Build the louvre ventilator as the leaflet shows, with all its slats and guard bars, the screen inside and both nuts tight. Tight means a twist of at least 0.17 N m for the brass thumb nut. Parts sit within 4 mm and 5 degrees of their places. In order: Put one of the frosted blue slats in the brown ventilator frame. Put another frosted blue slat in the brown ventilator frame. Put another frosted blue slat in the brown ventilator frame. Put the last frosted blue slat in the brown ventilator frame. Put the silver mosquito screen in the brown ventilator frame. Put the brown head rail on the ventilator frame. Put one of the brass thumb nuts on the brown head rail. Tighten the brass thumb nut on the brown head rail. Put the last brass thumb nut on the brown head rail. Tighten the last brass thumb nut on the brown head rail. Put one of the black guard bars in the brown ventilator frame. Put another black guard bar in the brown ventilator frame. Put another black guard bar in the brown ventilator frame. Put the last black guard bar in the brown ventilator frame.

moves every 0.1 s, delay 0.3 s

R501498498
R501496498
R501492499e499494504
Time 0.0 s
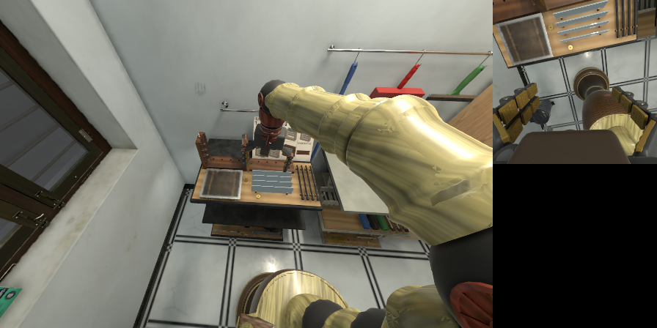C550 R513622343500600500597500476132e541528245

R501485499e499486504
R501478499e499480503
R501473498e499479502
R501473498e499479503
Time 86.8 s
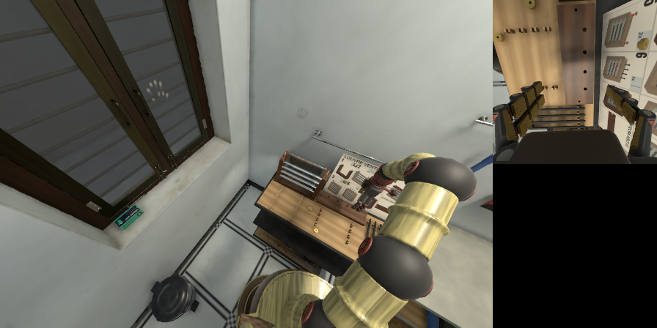C550 R658722357499600500557501582118e606581299

R499528503
R499513502
R498504500
R498500500
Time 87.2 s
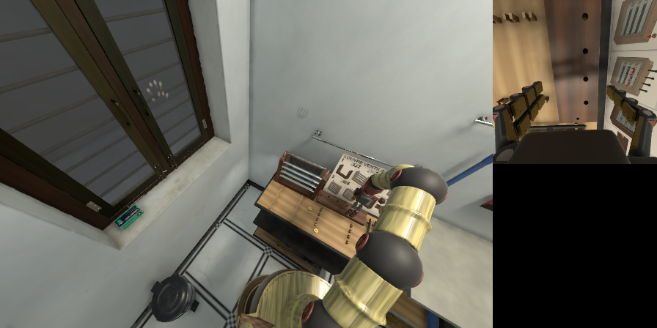C550 R659744358499600499557501582118e611597304

hold
hold
hold
hold
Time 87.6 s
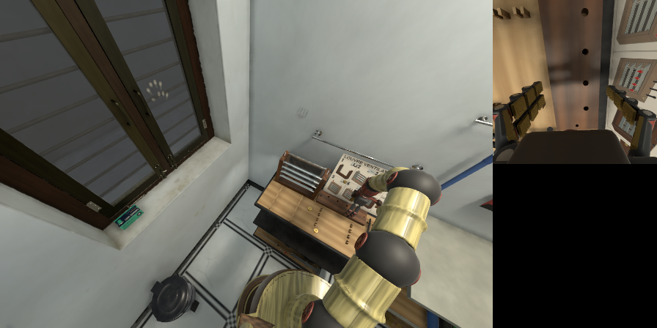C550 R659748359500600500557500582118e612600305

hold
R498497499
R498497500
hold
hold
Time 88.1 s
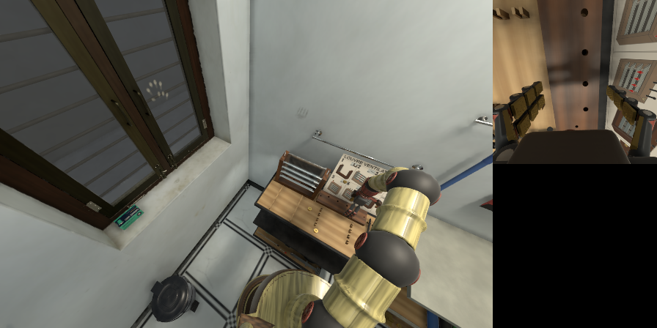C550 R659748359500600500557500582118e612600306

hold
R498499499
R496499500
R495500501
R495500502
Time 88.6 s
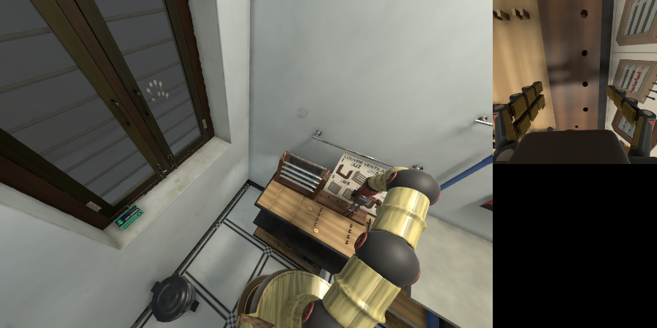C550 R659748359500600500557500582118e612600306

R495501502500499500500
R495501502
R495500501
R495500501
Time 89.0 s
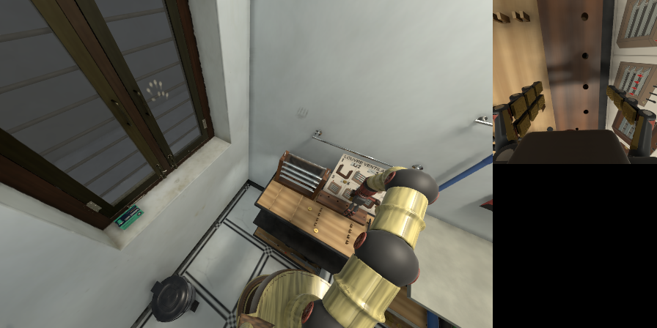C550 R658748360500600500557500582118e611601306

R495500501
R494501502
R495501502
R497502500
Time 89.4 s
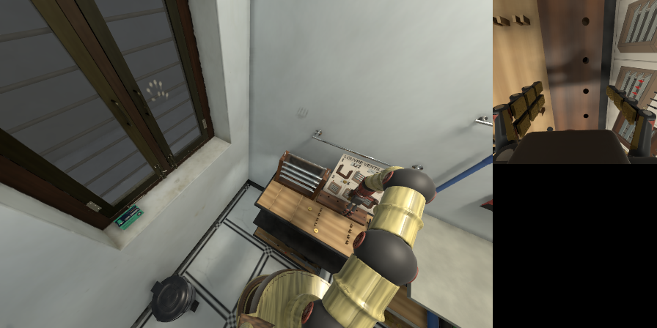C550 R656749361500600500557500583118e610601307

R499503499
R499504499
R499504499
R499503499
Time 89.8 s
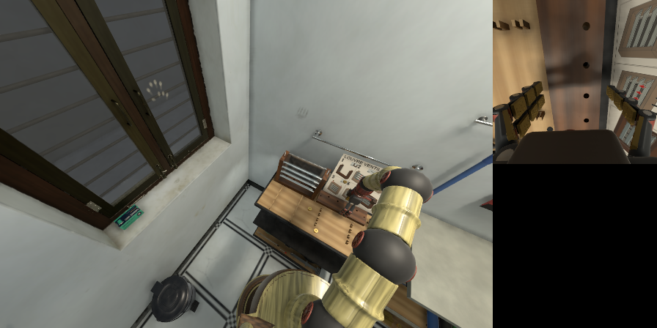C550 R655751362500600500556500583118e610602308

R499503499
R499504499
R499503499
hold
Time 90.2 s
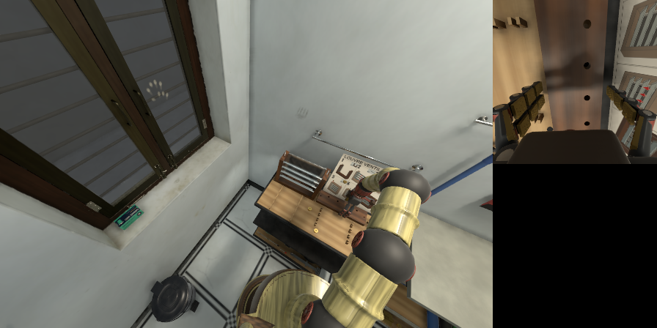C550 R655753362500600500556500583118e610604308

hold
hold
hold
R498498500500500500467
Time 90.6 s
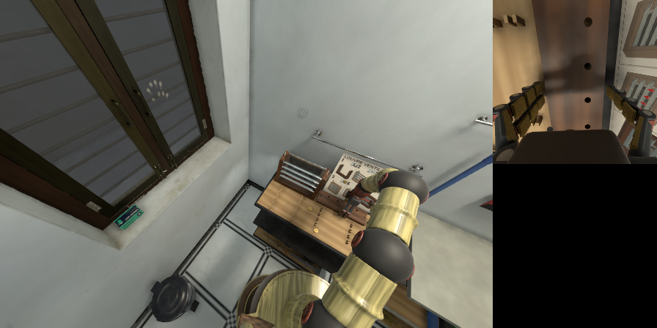C550 R655755362500600500556500583118e611606309

hold
R499498499
hold
hold
hold
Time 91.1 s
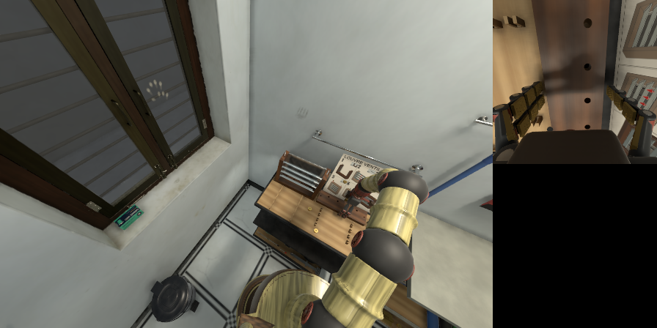C550 R655755362500600500556500583118e611606309

hold
hold
hold
hold
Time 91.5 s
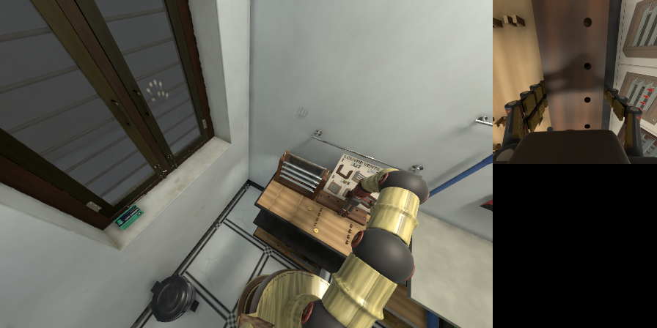C550 R655755362500600500557500582100e611606309

R498490499
R499475499
R500459500501500500500
R500448498
R501442495
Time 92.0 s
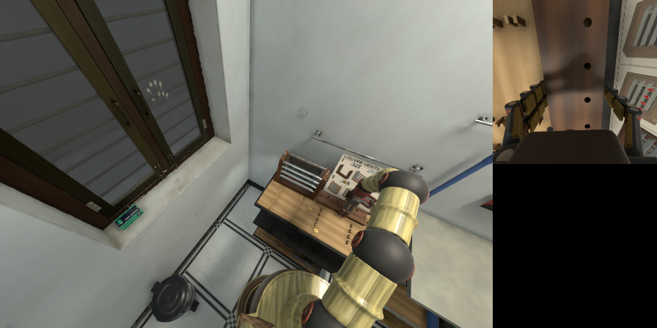C550 R654754361500600500557500582100e610605308

R504436493
R505432491
R506430491
R505430490
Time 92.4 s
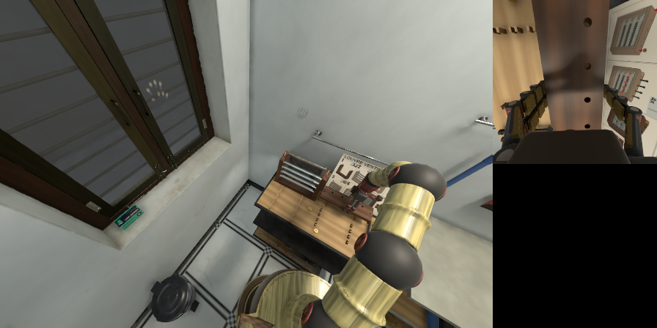C550 R655736361500600501557499582100e607590303

R505430490
R503430491
R501430494
R489440502
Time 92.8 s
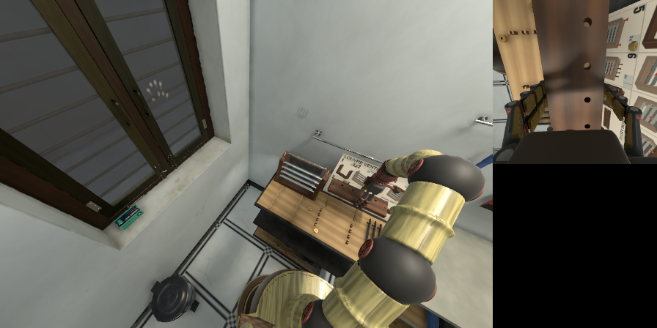C550 R657709357500600501556499583100e602573295

R473455516
R458475528
R452491535
R451499536500499501500
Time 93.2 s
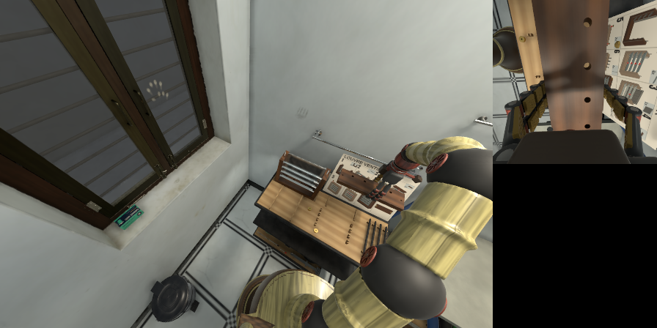C550 R657682356500600501557499582100e596560287

R452501535
R452500534501499501500
R451500533
R451500534
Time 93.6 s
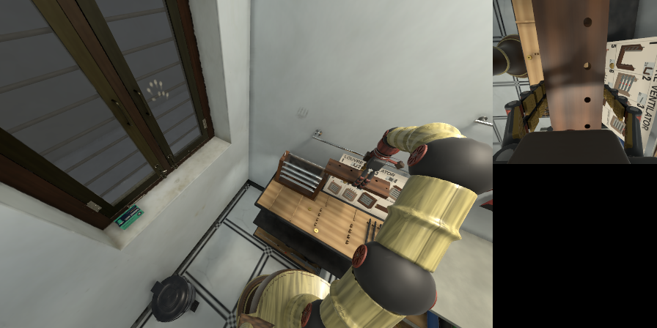C550 R640677369500600500556500583100e587558292

R451501535
R451501535
R451501535501499501500
R454500533
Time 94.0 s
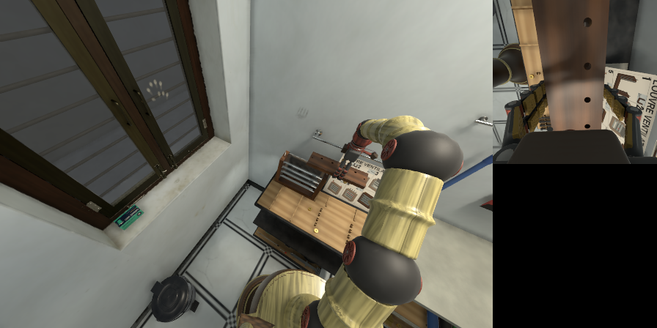C550 R620678384500600500556500583100e579560299

R459500529
R470500521
R483499511
R494498504
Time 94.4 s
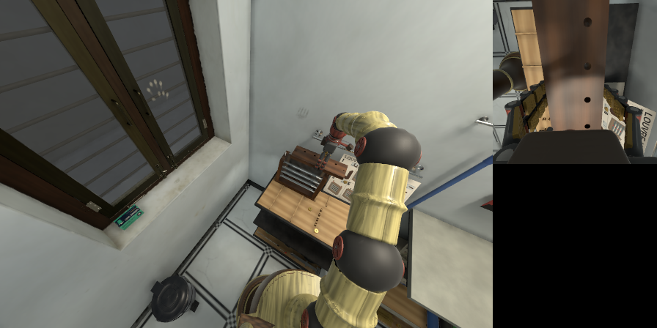C551 R600680399499600500555501583100e571565307

R498496501
hold
hold
hold
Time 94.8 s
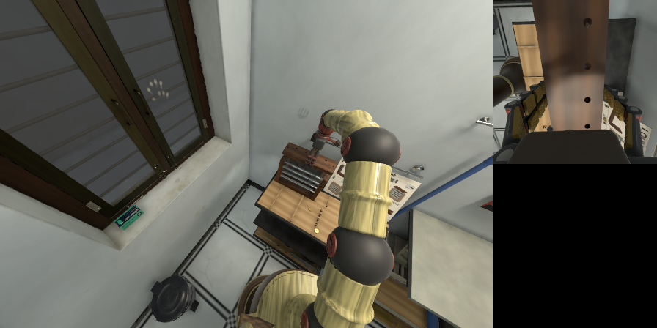C551 R592681405499600500555500584100e567568311

hold
hold
R502497498
hold
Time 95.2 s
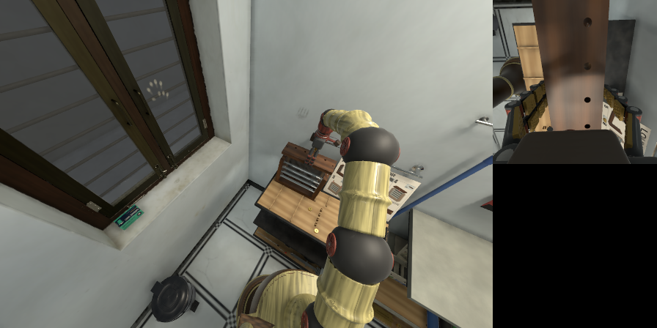C551 R591681406499600500555500584100e567568312

R502498498
hold
R501497498
hold
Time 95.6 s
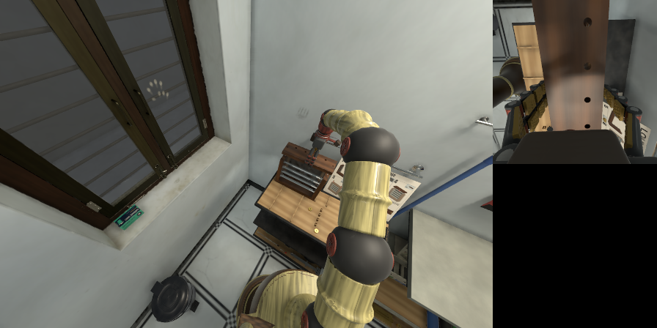C551 R591681406499600500555500584100e567568312

R500500498
R499505498500501500500
R499505499
R500502499
hold
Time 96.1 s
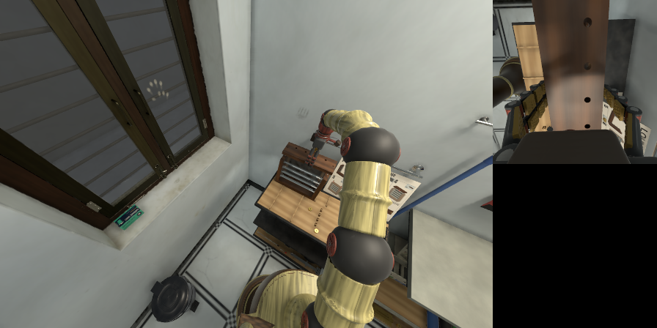C551 R591681406499600500555500584100e567568312

hold
hold
hold
R500499499500501500500
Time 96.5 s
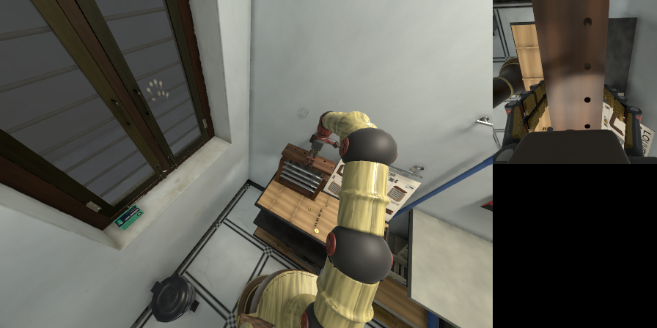C551 R591684406499600500556500583100e567569312

R500501500
R500501499
hold
hold
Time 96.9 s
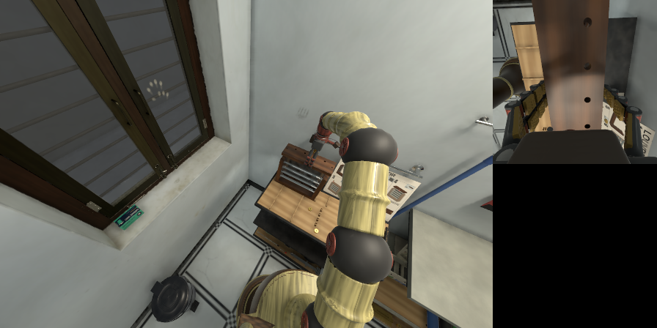C551 R591684406499600500556500583100e567570313

hold
hold
hold
R501498499
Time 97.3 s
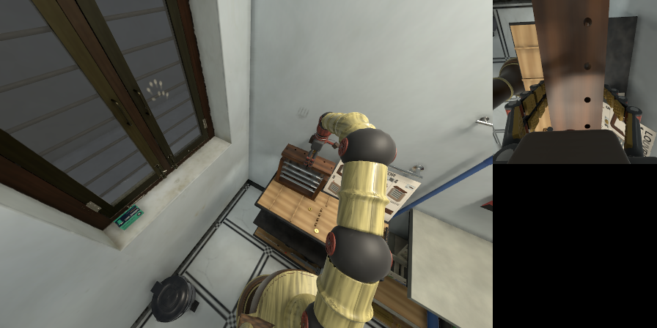C551 R591685406499600500556500583100e567570313

R501499499
R501499498
R501499498
R500499498
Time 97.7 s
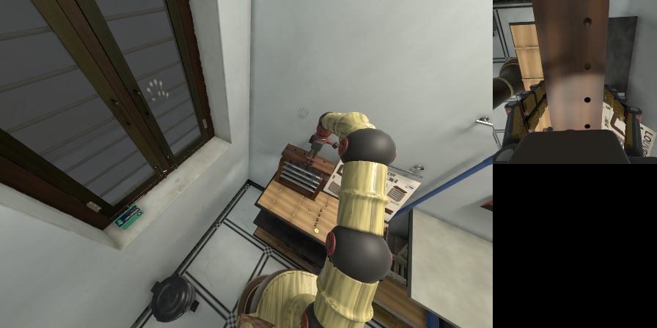C551 R591685406499600500556500583100e567570313

R500500498
hold
R501499498
R501499499
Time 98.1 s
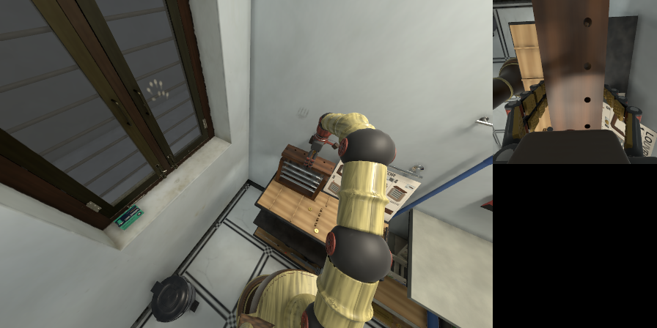C551 R591686406499600500556500583100e567570313

R501500499
R500499499
hold
hold
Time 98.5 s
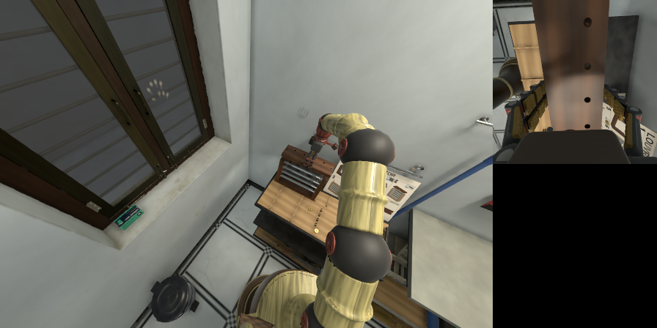C551 R591687406499600500556501583100e567571313

hold
R501498498
R501500498
R501502498
R500503499
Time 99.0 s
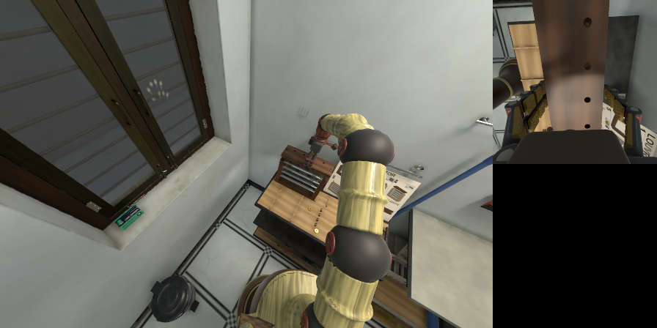C551 R591687406499600500556500583100e567571314

R500503499
R500502498
R501502498
R501502498
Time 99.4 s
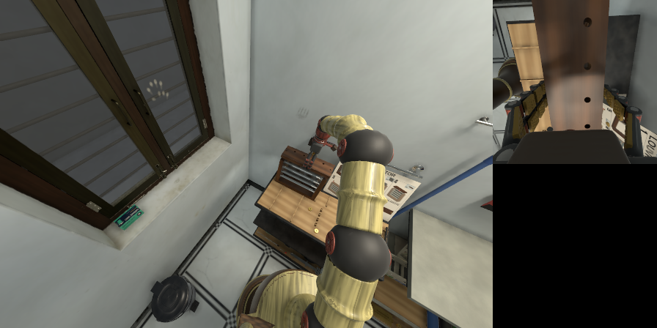C551 R591690406499600500556501583100e567572314

R500502498
R500502498
R500502498
R501502499
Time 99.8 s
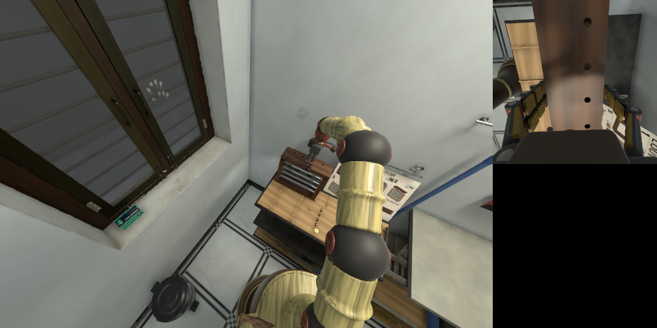C551 R591692406499600500556501583100e568573315

R501503499
R500503498
R500502498
R500499498501499500500
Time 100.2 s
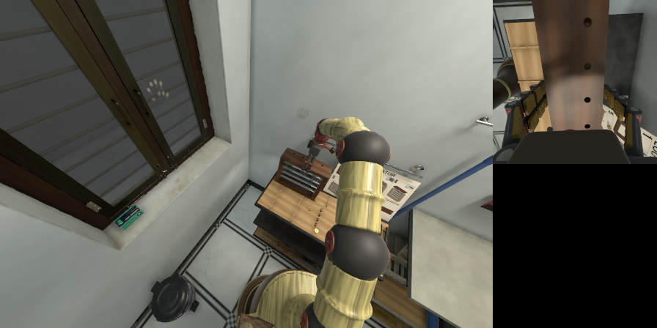C551 R591694406499600500556500583100e568574315

R501497498500500500500
hold
hold
hold
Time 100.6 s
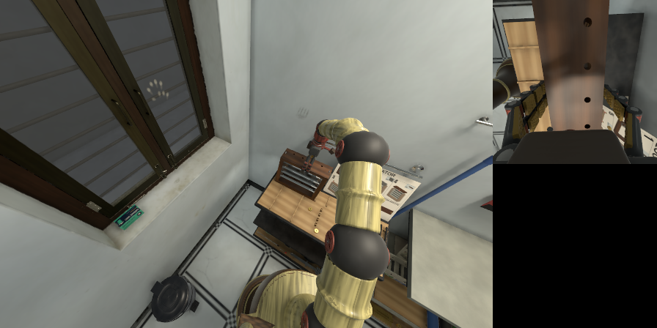C550 R591695406499600500556500583100e568574316

hold
hold
R500498498500499500518
hold
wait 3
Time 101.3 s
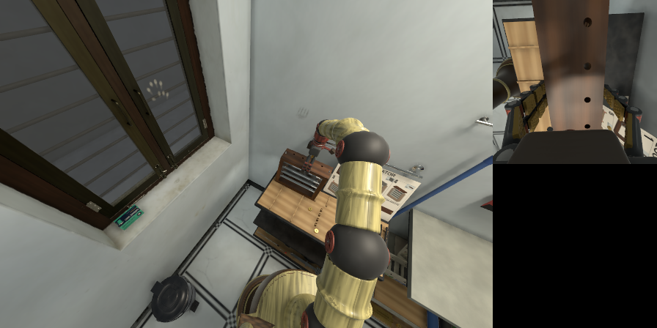C551 R591695406499600500556500583100e568574316

hold
hold
hold
R501492499
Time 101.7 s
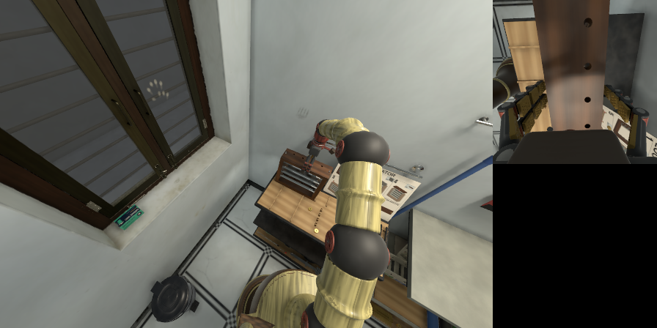C550 R591695406499600500556500583113e568574316

R501478498
R501466494500500500460
R502462484500499500460
R504469470500497500460
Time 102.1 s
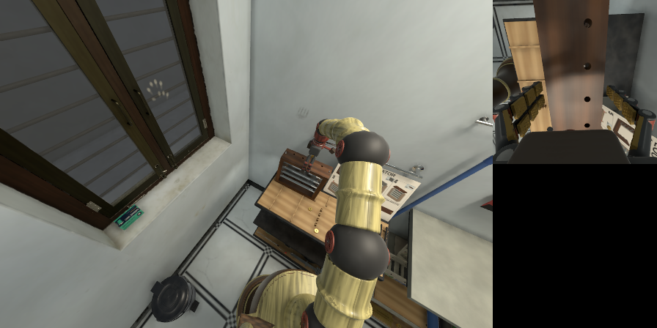C551 R591693406499600500556500583118e568574315

R508482453500495500500
R510494439500494500500
R511498435500494500460
R510503436499494500460
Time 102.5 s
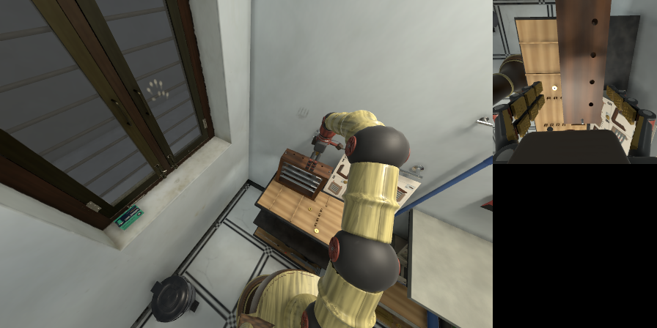C551 R592680398500600501553499585118e567564308

R509512439499494500460
R507527447499495500460
R504542460499497500460
R502554475498498500461
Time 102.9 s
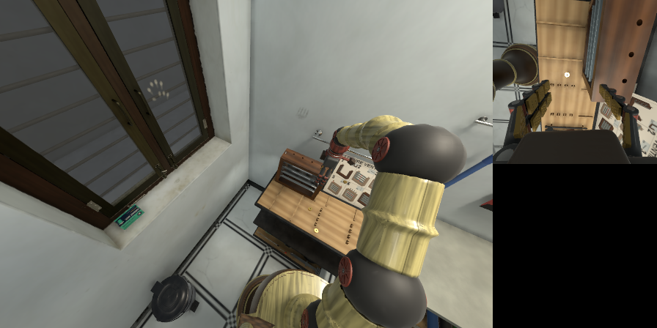C550 R596681372500600502545498589090e567551292

R499561487
R498563495
R499562498
R502560502501500500500
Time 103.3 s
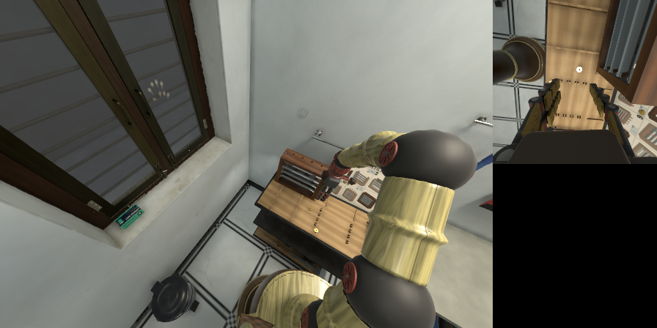C550 R597700358500600501541500591054e570552290

R506558508
R508550512
R508537512
R506521509
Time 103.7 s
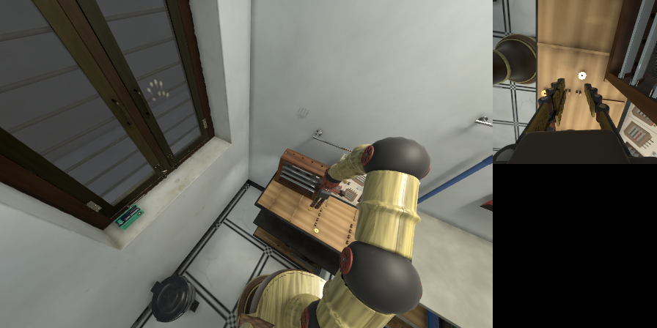C550 R598727357499600500541501591037e575567302

R503507503
hold
hold
R500499500
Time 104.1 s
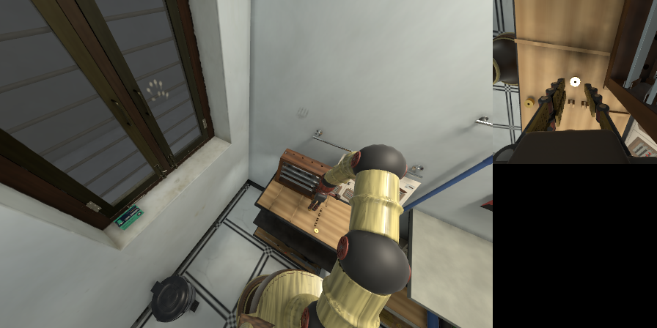C550 R600741361499600500541500591037e579581311

R500505501
R500516501
R500523500
R500524499
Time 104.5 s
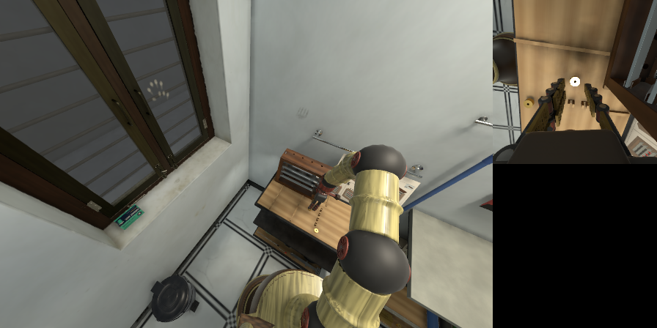C550 R601741362500600501541500591037e580582312

R500517499
R500507498
hold
hold
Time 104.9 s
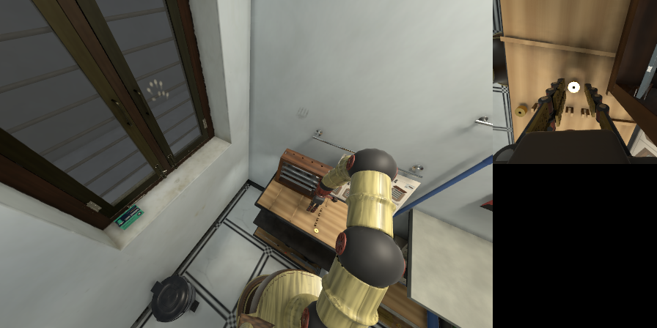C550 R601751362500600500541500591037e581588315

hold
hold
R499499500
R499499500
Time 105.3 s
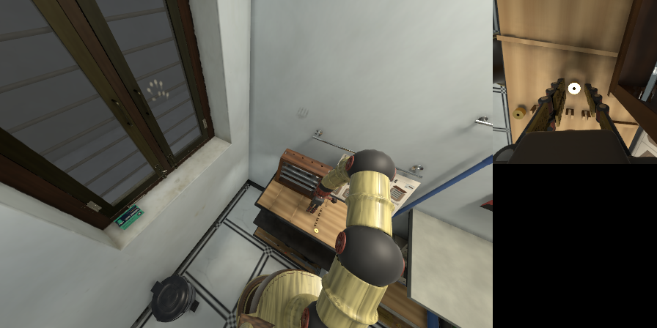C550 R601752362500600500541500591037e581590315

R499499500
hold
hold
hold
R500499499
